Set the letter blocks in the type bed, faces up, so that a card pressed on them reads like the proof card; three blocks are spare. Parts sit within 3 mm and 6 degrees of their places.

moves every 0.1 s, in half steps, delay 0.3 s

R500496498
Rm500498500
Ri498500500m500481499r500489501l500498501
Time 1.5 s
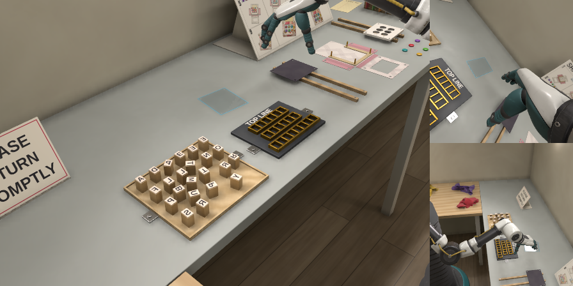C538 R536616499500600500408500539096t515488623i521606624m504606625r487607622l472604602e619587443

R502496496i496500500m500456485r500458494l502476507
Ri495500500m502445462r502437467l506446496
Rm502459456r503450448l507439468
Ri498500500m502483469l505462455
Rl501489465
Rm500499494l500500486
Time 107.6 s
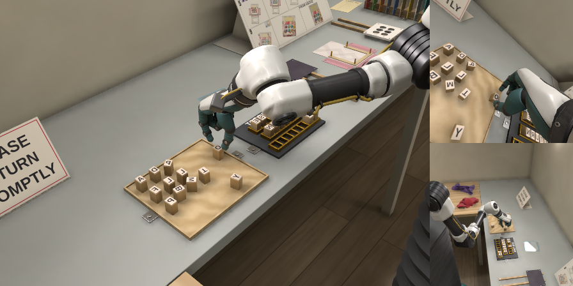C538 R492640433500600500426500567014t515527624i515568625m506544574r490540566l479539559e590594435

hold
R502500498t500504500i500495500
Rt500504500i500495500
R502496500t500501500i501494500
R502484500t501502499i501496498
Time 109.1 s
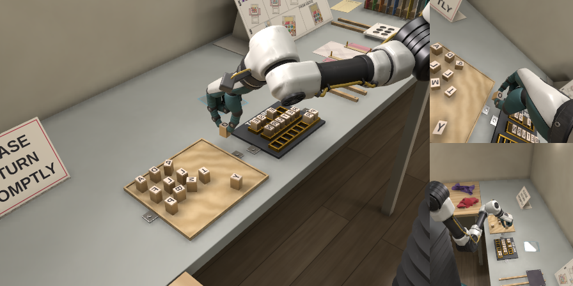C538 R499632444500600500426499567007t515531624i516561625m506544569r491540561l479539555e598593451

R636496532500502500500m500500497r500501498l500501498
R629498517
R612502510
R570512502m500501498r499501499l500501499
R536520500
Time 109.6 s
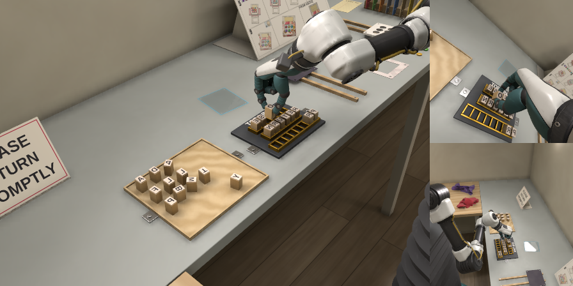C538 R529632457499600500427499568007t515531624i516561625m506544564r490540557l478540552e624583476

R508520496
R500518498500500498500r500502499
hold
hold
hold
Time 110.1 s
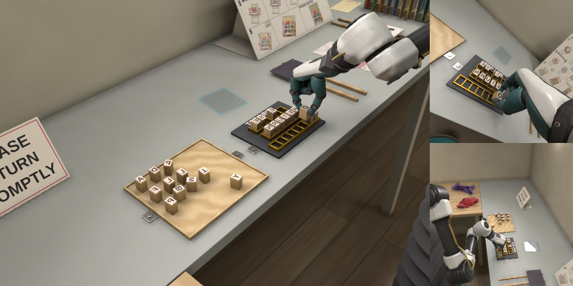C538 R542636458499600500427499568007t515531624i516562625m506545562r490542556l478542551e633581476

hold
hold
R498498496
R496498496
hold
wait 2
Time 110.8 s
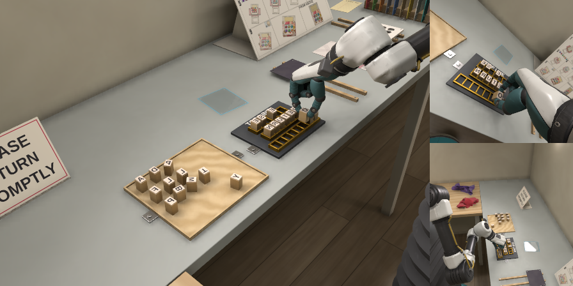C538 R542637458500600500427500568007t515531624i516562625m506545562r490543556l478542551e633581476

R500504498
R500510498500502500500
R500514498
R500512498
R498512496
R498510496
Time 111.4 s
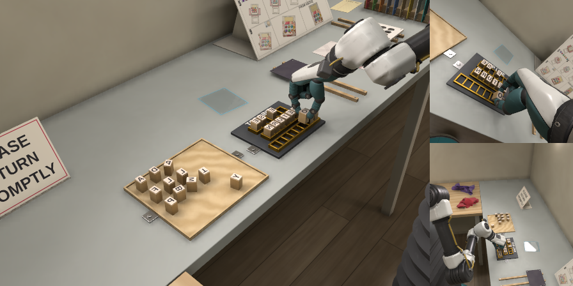C538 R541639458500600500427500569007t515531624i516562625m506545562r490543556l478542551e633582474

R498506498
R500500498
hold
Rt502510497
hold
